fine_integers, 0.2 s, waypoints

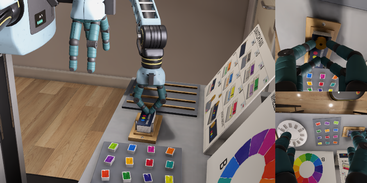R 366 -348 320, 0 0 -100, 0 100 0, 112, tips 19 -66 131, 19 66 131, -19 66 131, -19 -66 131. L 470 -92 62, 1 -9 -100, 99 14 0, 18, tips 19 17 130, 19 -18 131, -19 -6 127, -19 5 127. Base. Camera 579 -1091 611, -13 89 -44, 99 16 3
36554,-34809,31990,0,-31397,-33,11170,1858,-6586,13115,1857,6572,13121,-1857,6571,13121,-1857,-6571,13121,47010,-9248,6178,20230,23197,-930,1812,1880,1670,13024,1857,-1762,13066,-1857,-646,12694,-1857,528,12679,0,0,0

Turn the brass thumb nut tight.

36557,-34761,32005,1,-31406,-8,11170,1858,-6583,13117,1857,6567,13123,-1857,6567,13123,-1857,-6567,13123,45879,-8975,6122,26958,15344,-1206,260,1880,525,12619,1857,147,12312,-1857,15,12435,-1857,-121,12431,108,-34,2
